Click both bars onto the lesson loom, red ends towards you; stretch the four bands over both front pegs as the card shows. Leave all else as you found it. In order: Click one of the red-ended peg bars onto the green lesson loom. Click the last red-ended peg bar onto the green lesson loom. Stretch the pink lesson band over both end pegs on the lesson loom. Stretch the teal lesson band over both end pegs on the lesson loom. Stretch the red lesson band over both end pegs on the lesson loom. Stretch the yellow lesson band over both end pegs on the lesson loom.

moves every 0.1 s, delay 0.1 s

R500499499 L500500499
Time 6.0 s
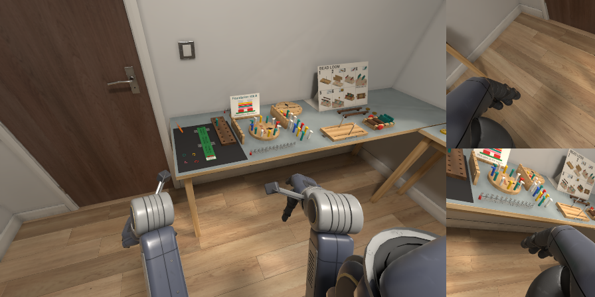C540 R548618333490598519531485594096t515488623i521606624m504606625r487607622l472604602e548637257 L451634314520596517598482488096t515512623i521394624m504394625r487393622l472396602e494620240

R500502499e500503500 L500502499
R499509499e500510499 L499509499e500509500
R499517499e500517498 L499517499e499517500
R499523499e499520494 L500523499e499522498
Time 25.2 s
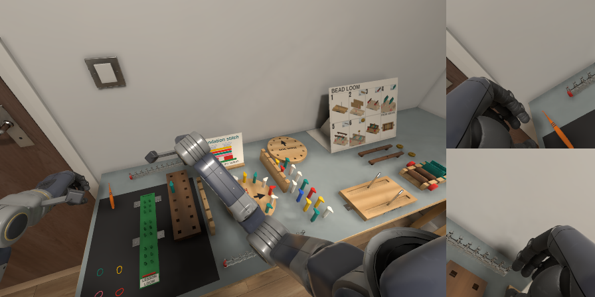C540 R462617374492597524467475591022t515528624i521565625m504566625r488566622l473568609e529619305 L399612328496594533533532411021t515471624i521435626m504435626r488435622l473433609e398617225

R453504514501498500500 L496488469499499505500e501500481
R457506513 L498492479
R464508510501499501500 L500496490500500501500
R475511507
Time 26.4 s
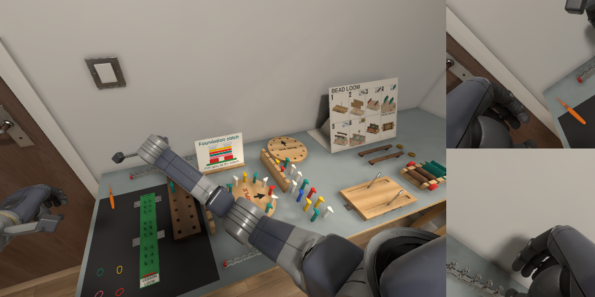C540 R435626383490596524464474590022t515528624i521565625m504566625r488566622l473568609e514608309 L397606314488594532532534412021t515471624i521435626m504435626r488435622l473433609e399617216

R496528509499499500500
R496526507500499501500
R498522504
R501518501
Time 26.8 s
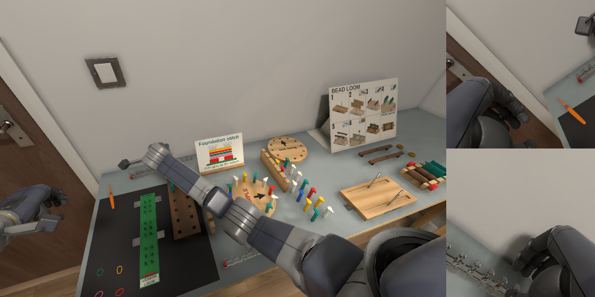C540 R432638387490597523463474589022t515528624i521565625m504566625r488566622l473568609e514607309 L397606314488594532532534412021t515471624i521435626m504435626r488435622l473433609e399617216

R501513499
R501511499
R501506499
hold
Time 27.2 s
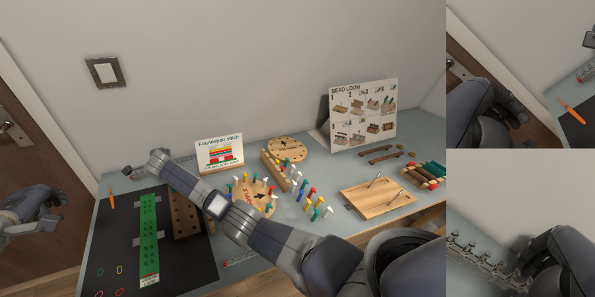C540 R432644387490597524463474589022t515528624i521565625m504566625r488566622l473568609e514608308 L397606314488594532532534412021t515471624i521435626m504435626r488435622l473433609e399617216

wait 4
R502499500
hold
hold
hold
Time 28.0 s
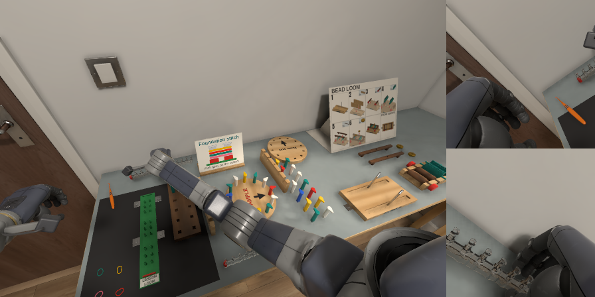C540 R433644387490597524463474589022t515528624i521565625m504566625r488566622l473568609e514608308 L397606314488594532532534412021t515471624i521435626m504435626r488435622l473433609e399617216

Rt500505500i500495500m500495500r500495500l500495500
hold
Ri500495500m500494500r500494500l500495500
Rt500504500i500495500m500494500r500494500l500495500
Rt500504500i500495500m500494500r500494500l500495500
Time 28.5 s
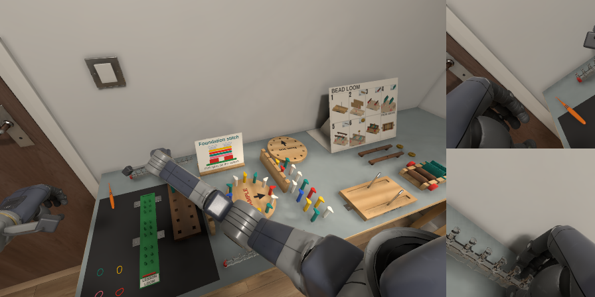C540 R433644387490597524463474589012t515533624i521560625m504560626r488560622l473563609e514608308 L397606314488594532532534412021t515471624i521435626m504435626r488435622l473433609e399617216

Rt500504500i500495500m500494500r500494500l500495500
Rt500499500i500495500m500499499r500500499l500495500
Rt500505499i500498499m500498499r500498499l500494500
Rt501512496i500496498m500497498r500498499
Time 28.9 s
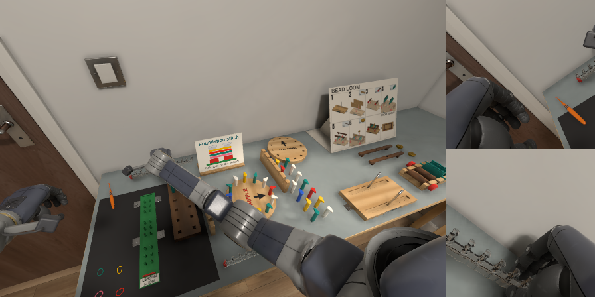C540 R432643387490597524463474589009t515532625i521555626m504556626r487556622l472556609e514608308 L397606314488594532532534412021t515471624i521435626m504435626r488435622l473433609e399617216

Rt502519494i499494497m500495498
Rt502519493i499492497r501497499
Rm501495498l500499500
Rm501494498
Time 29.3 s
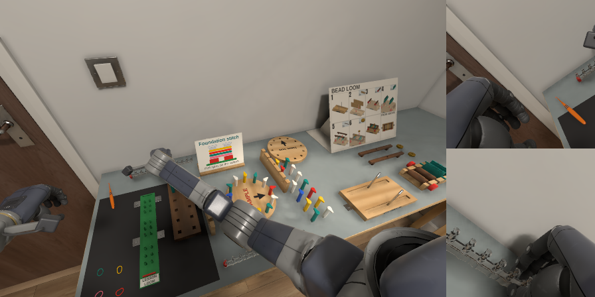C540 R433644387490597524463474589006t515535624i521556625m504556626r487556622l472553609e514608308 L397606314488594532532534412021t515471624i521435626m504435626r488435622l473433609e399617216

Ri500491496
Rt501517494
R501495499
R501488499
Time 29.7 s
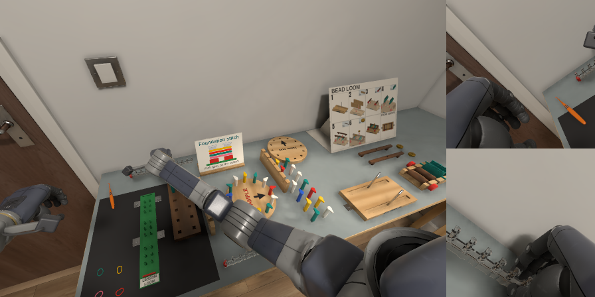C540 R433644387490597524463474589006t515535624i521556625m504556626r488555622l472552609e514608308 L397606314488594532532534412021t515471624i521435626m504435626r488435622l473433609e399617216

R502482497
R502479493
R503475486e504501502
R503470480
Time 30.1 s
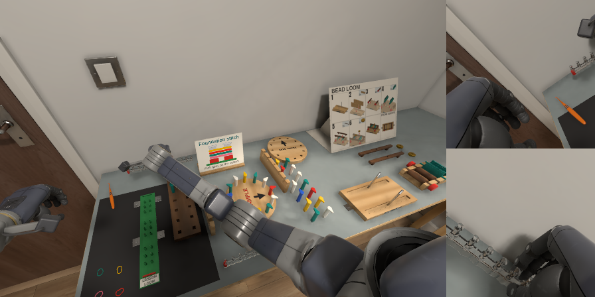C540 R433636385490597524463474589005t516535624i521556625m504555626r488555621l472552609e514608308 L397606314488594532532534412021t515471624i521435626m504435626r488435622l473433609e399617216

R505467476500496500500
R507467475499491500500
R509474478499486499500
R509483485499483499500
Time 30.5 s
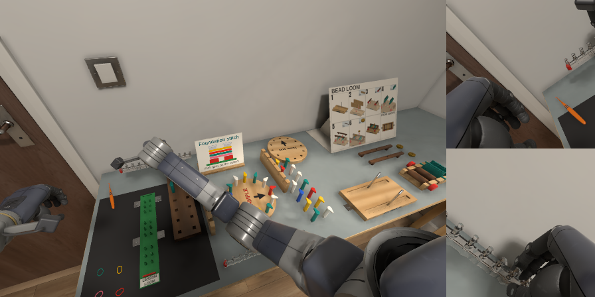C540 R435622375488597523455474585005t516535624i521556625m504555626r488555621l472552609e517611308 L397606314489594532532534412021t515471624i521435626m504435626r488435622l473433609e399617216

R509491490499482499500
R509494492499482500500
R508494492499482500500
R508494492499483500500
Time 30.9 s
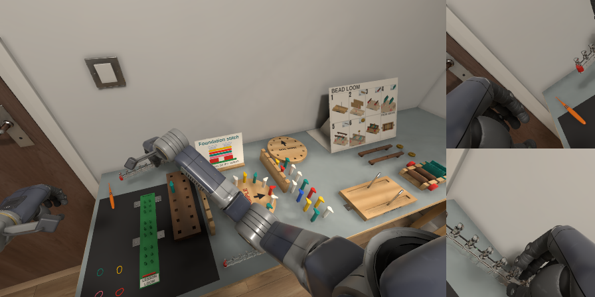C540 R438619370483597518433476570005t516535624i521556625m504555626r488555621l472552609e523613309 L397606314489594532532534412021t515471624i521435626m504435626r488435622l473433609e399617216

R508495493499483499500
R509495493499482499500
R508495493500482500500
R508494493500482500500
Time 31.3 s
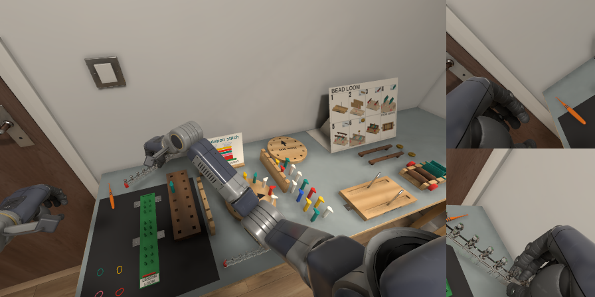C540 R441617367481597512417477550005t516535624i521556625m504555626r488555621l472552609e527613311 L397606314488594532532534412021t515471624i521435626m504435626r488435622l473433609e399617216

R507495494500486500500
hold
hold
hold
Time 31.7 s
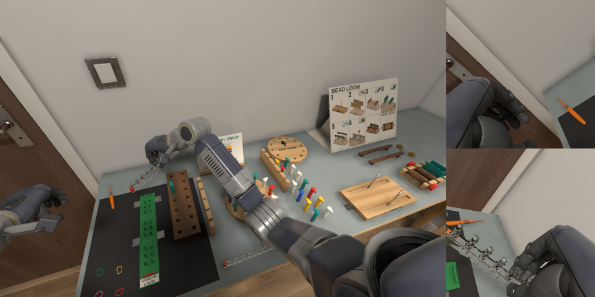C540 R443615365479597509410477536005t516535624i521556625m504555626r488555621l472552609e530612312 L397606314488594532532534412021t515471624i521435626m504435626r488435622l473433609e399618216

hold
hold
R501500499
hold
R501500499
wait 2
B499501500
B493505500
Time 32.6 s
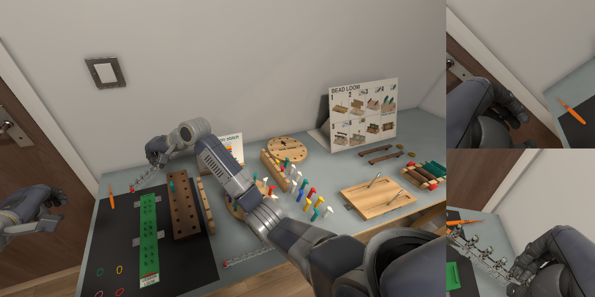C540 R443616365479597509410477537005t516535624i521556625m504555626r488555621l472552609e529612312 L397606314488594532532534412021t515471624i521435626m504435626r488435622l473433609e399617216

B481513500
R500498497500500499500 B468522500
B459528500
B455531500
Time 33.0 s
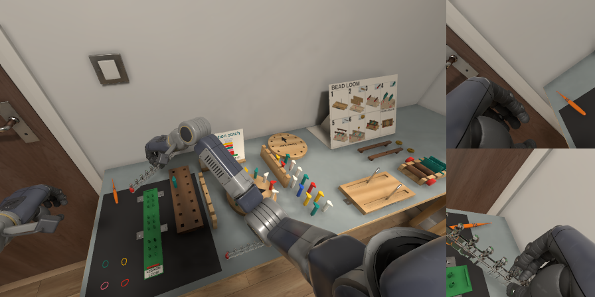C541 R443616364479598508410478537005t516535624i521556625m504555626r488555621l472552609e529612310 L397606313488594532532534411021t515471624i521435626m504435626r488435622l473433609e399617213

B457530500
B463525500
B474518500
B487510500
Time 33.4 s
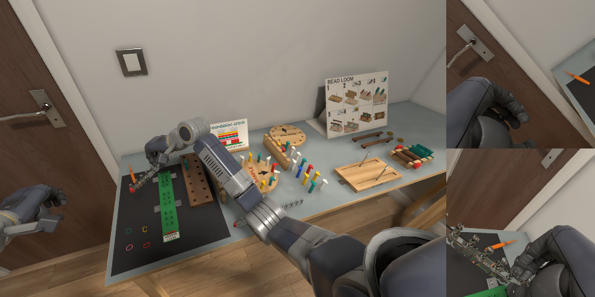C540 R443615365480598509410478537005t516535624i521556625m504555626r488555621l472552609e530612314 L397606315489594533532535412021t515471624i521435626m504435626r488435622l473433609e400618217

hold
hold
hold
hold
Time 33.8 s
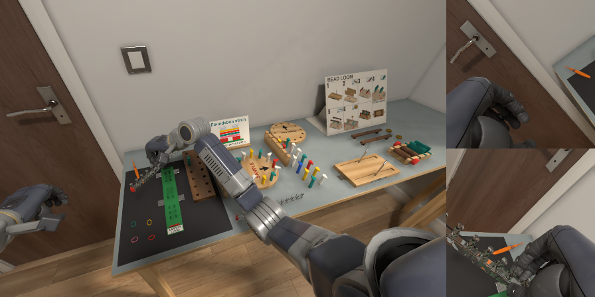C540 R443616365480598508410478537005t516535624i521556625m504555626r488555621l472552609e529612312 L397607315489594532532534411021t515471624i521435626m504435626r488435622l473433609e399617216

hold
hold
hold
hold
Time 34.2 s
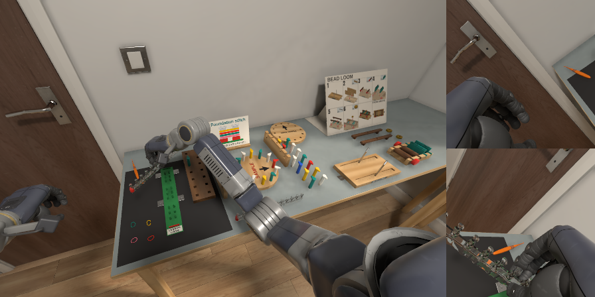C540 R443616365480598508410478537005t516535624i521556625m504555626r488555621l472552609e529612313 L397606314488594532532534412021t515471624i521435626m504435626r488435622l473433609e399618216

Rt500516494i499492497r500498499
hold
R503500497501495500500
R506503494503488499500
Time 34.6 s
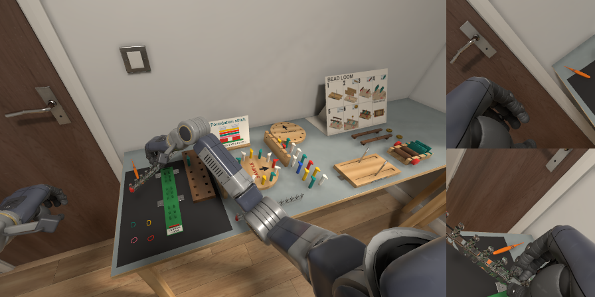C540 R443616365480598508410478537005t516535624i521556625m504555626r488554621l472552609e529612312 L397606314488594532532534412021t515471624i521435626m504435626r488435622l473433609e399618216

R508505493504484498500
R508506493504483498500
R508505493504483498500
R508505492505482499500
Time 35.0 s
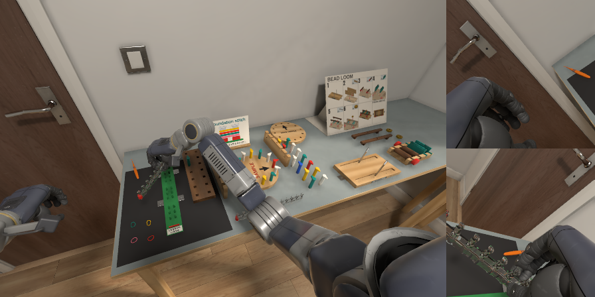C540 R446618362480598509403479516005t516535624i521556625m504555626r488554621l472552609e531612313 L397606314488594532532534412021t515471624i521435626m504435626r488435622l473433609e399617216

R508505492505482499500
R509505493504483499500
R509505493504483500500
R508507493505482501500
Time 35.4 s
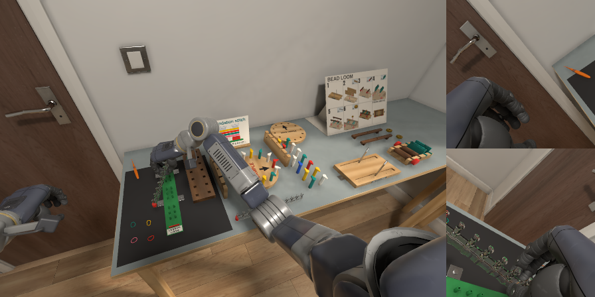C540 R449620360479597511403481488005t516535624i521556625m504555626r488554621l472552609e533612314 L397606314488594532532534412021t515471624i521435626m504435626r488435622l473433609e399617216

R508510493505483501500
R508515494504485500500
R506518495502490500500
R503518497501495500500
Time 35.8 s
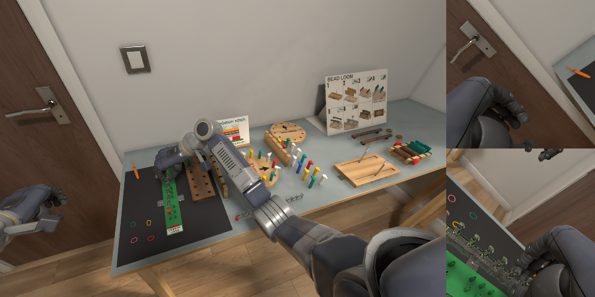C540 R452625357476596512409482463005t516535624i521556625m504555626r488554621l472552609e535612314 L397606314488594532532534412021t515471624i521435626m504435626r488435622l473433609e399617216

R501512499t499516495m500494497
R500505499
hold
hold
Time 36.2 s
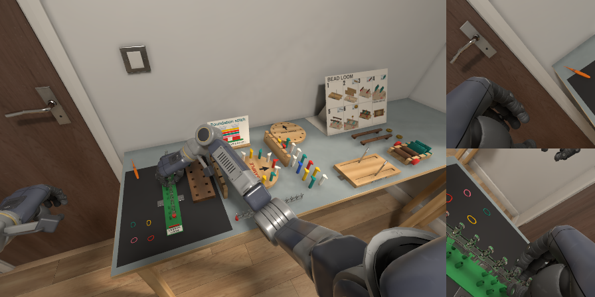C540 R452631356475596511411482458005t515535624i521556625m504555625r488554621l472552609e535614313 L397606314488594532532534412021t515471624i521435626m504435626r488435622l473433609e399617216

hold
hold
R501499500
R501498500
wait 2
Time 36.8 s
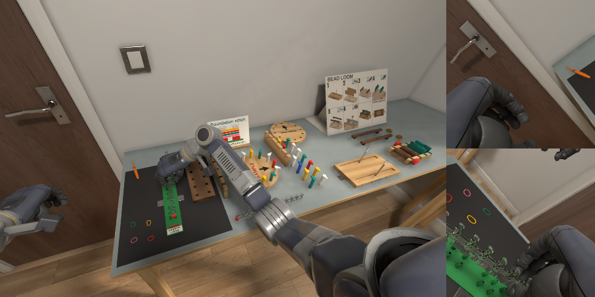C540 R452631357475596511411482458005t515535624i521556625m504555625r488554621l472552609e535614313 L397606314488594532532534412021t515471624i521435626m504435626r488435622l473433609e399617216

R501500499501500499500
R500503495502501494500
R498506491503502488500
R497507492504503487500
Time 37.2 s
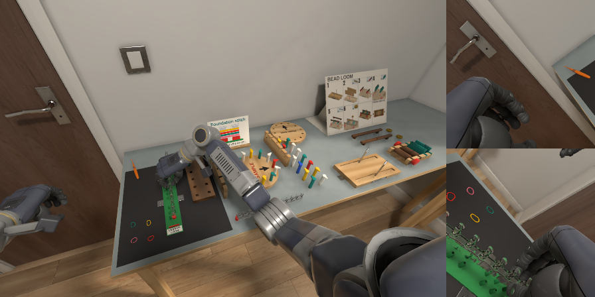C540 R452632355482597514410489459005t515535624i521556625m504555625r488554621l472552609e535613313 L397606314488594532532534412021t515471624i521435626m504435626r488435622l473433609e399617216

R498507496505503489500
R499506498503502494500
R500504499
R501503499
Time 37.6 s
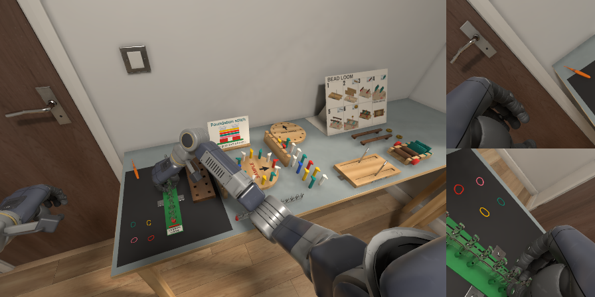C540 R452635354495598519407503462005t515535624i521556625m504555625r488554621l472552609e533612314 L397606314488594532532534412021t515471624i521435626m504435626r488435622l473433609e399617216

R502502499500499500500
R502501499500497500500
R501500500500496500500
R501499500500496500500
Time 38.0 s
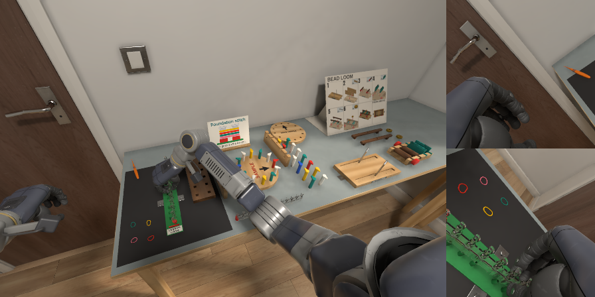C540 R452636354495598519409503460005t515535624i521556625m504555625r488554621l472552609e533612313 L397606314488594532532534412021t515471624i521435626m504435626r488435622l473433609e399617216

R502500499500497500500
R502501499500498500500t498517494
R501501500499499501500
R502502501497500504500
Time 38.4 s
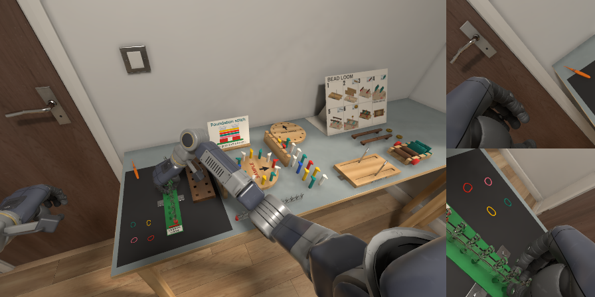C540 R452637354494598518410503456005t515535624i521556625m504555625r488553621l472552609e532611314 L397606314488594532532534412021t515471624i521435626m504435626r488435622l473433609e399617216

R503503502494501507500
R504505503491501509500
R503506503491501509500
R502504501
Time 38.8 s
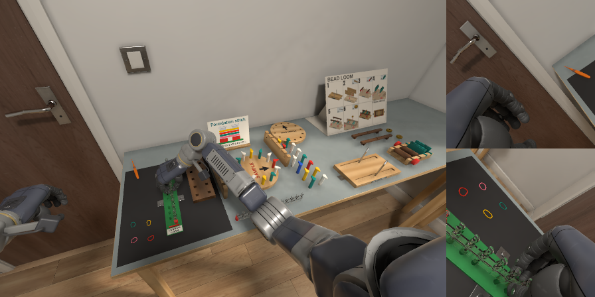C540 R452639355484598508410489457005t515535624i521556625m504555625r488554621l472552609e533613313 L397606314488594532532534412021t515471624i521435626m504435626r488435622l473433609e399617216

R501501500498500502500
hold
hold
Rt499513496i500493498m500496498r500499500
R501499499t500504499i500498500m500499500r500499500
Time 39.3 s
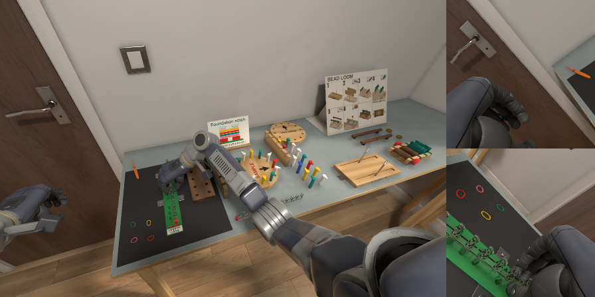C540 R452639355481598505411484458005t515535624i521556625m504555625r488554621l472552609e534613313 L397606314488594532532534412021t515471624i521435626m504435626r488435622l473433609e399617216

Rt500499500i500501500m500501500r500501500l500501500
Rt500498500i500502500m500502500r500502500l500503500
Rt500497500i500504500m500503500r500504500l500504500
Ri500503500m500503500r500504500l500504500
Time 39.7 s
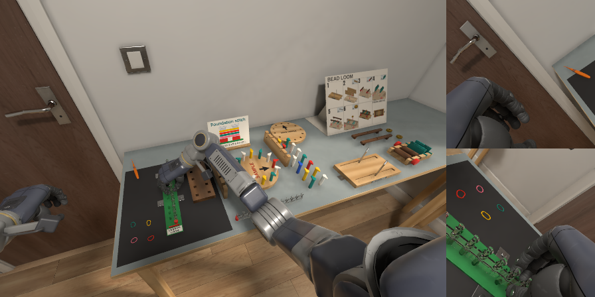C540 R452639355481598505411485458009t515533625i521558625m504557626r488555621l472553609e534613313 L397606314488594532532534412021t515471624i521435626m504435626r488435622l473433609e399617216

Rm500504500r500505500l500505500
Rt500500499l500507500
Rt500501500l500507500
Rt500501500r500501500
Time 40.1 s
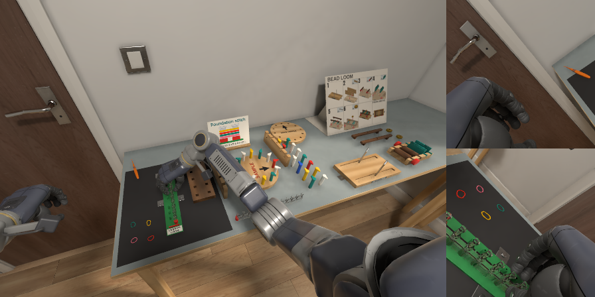C540 R452639355481598505411485458014t515531625i521561625m504561626r488560621l473559609e534613313 L397606314488594532532534412021t515471624i521435626m504435626r488435622l473433609e399617216

hold
hold
hold
hold
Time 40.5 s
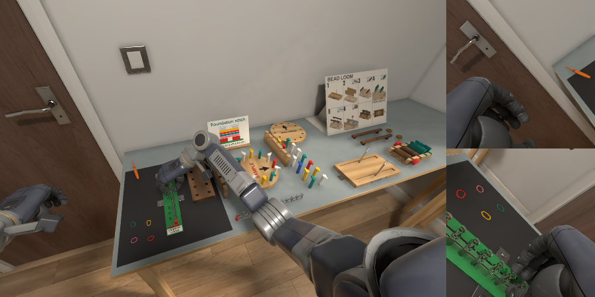C540 R452639355481598505411485458014t515532625i521561625m504561626r488561621l473564609e534613313 L397606314488594532532534412021t515471624i521435626m504435626r488435622l473433609e399617216

R499491500499503495500
R497485500497505489500
R491490497496505488500
R487499495496505489500
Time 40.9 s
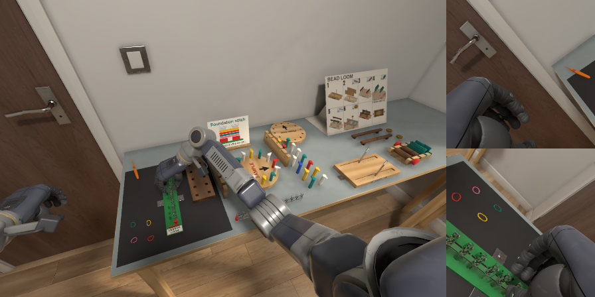C540 R452636355489599503408491461014t515532625i521561625m504561626r488561621l473564609e531610315 L397606314488594532532534412021t515471624i521435626m504435626r488435622l473433609e399618216

R490505496498503493500
R496507498
R500508499500501500500
R502507499
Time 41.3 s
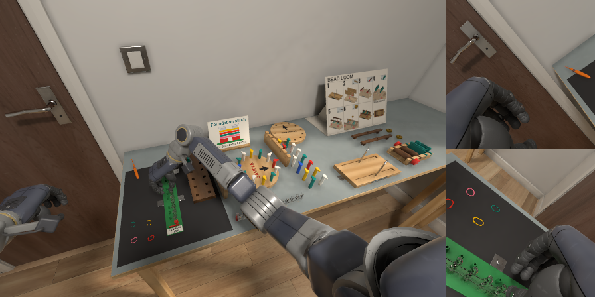C540 R448638354500600500406500466014t515532625i521561625m504561626r488561621l473564609e527606316 L397606314488594532532534412021t515471624i521435626m504435626r488435622l473433609e399617216

R502506497
R503504495
R502503496
R502505497t504500500
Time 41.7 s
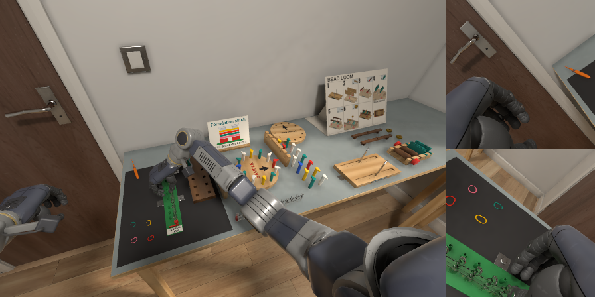C540 R448640353500600501406500467013t512533624i521561625m504561626r488561621l473564609e527608315 L397606314488594532532534412021t515471624i521435626m504435626r488435622l473433609e399617216

R501507498
R501510499t505499500
R501512499t506499501
R501514498
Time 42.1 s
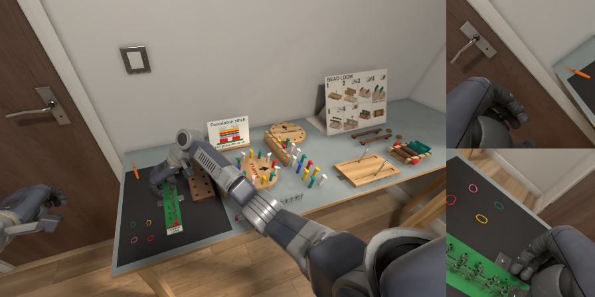C540 R448640354499600501406500467013t513533624i521561625m504561626r488561621l473564609e527608316 L397606315488594532532534412021t515471624i521435626m504435626r488435622l473433609e399618216

R502515498t506499501
R502515498
Rt506499501
hold
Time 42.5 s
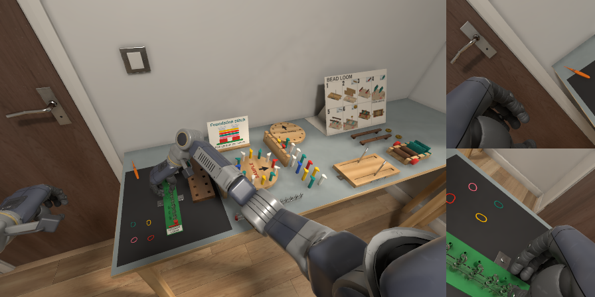C540 R448641354500600502406500467013t514533623i521561625m504561626r488561621l473564609e526607316 L396606315488594532532534412021t515471624i521435626m504435626r488435622l473433609e399618217

R502512497t506494502i500505500m500504500r500505500l500504500
R502500496t506493502
R504486497498501500500t507492502
R516472501498507502500t507493501i500501500e515502503
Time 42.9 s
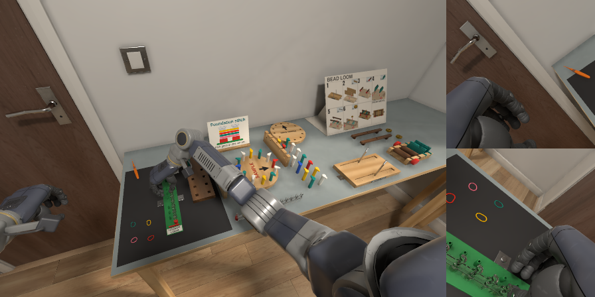C540 R448640354500600501406501467018t514531624i521564625m504564626r488565621l473567609e526607316 L397606315488594532532534412021t515471624i521435626m504435626r488435622l473433609e399618216

R529465504499514504500
R538472506500517504500t499502499
R539482507500518503500t496503499
R538486509499519503500t495503499
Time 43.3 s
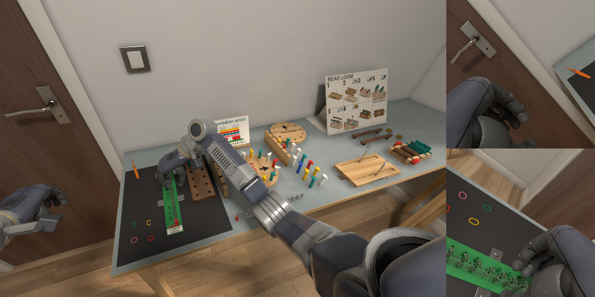C540 R458628356497600500401497483026t520525625i521565625m504565626r488566621l473568609e535611316 L397606314488594532532534412021t515471624i521435626m504435626r488435622l473433609e399617216

R538486509499519503500
R539486508500519503500
R538486507501518502500
R538486507501518502500t500501500
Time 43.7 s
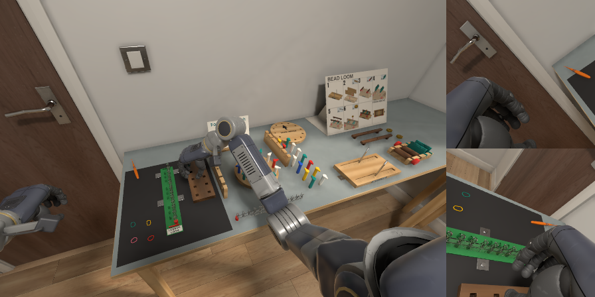C540 R475622360492600501401492512023t515528624i521565625m504565626r488566621l473568609e545617310 L397606314488594532532534412021t515471624i521435626m504435626r488435622l473433609e399617216

R537487508500518503500
R533488507500516503500
R527490505501513502500
R516494502501508500500
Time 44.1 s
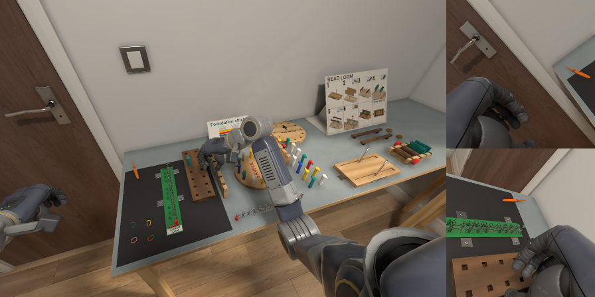C540 R490617364488599504408487538022t515528624i521565625m504565626r488566621l473568609e550621306 L397606314488594532532534412021t515471624i521435626m504435626r488435622l473433609e399617216

R506498500
hold
hold
hold
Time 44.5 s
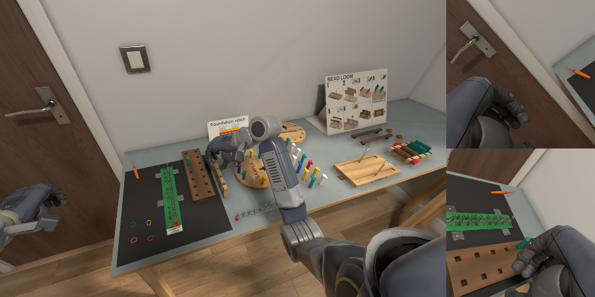C540 R494615365488599506411487545022t515528624i521565625m504565626r488566621l473568609e552622305 L397606314488594532532534412021t515471624i521435626m504435626r488435622l473433609e399617216

hold
R499500499
hold
R500500499
hold
